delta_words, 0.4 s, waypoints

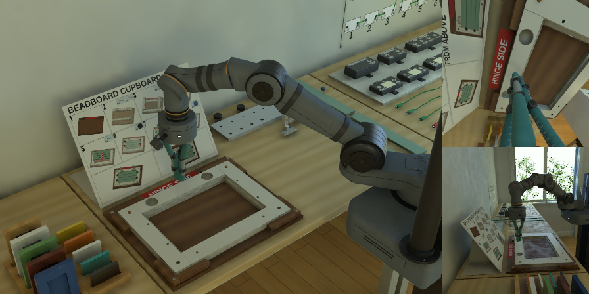R -115 1047 1336, 0 100 0, 99 0 13, 2. Base. Camera 1906, 0 58 82, 100 0 0

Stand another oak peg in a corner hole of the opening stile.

R right 0 close 2 B499413500
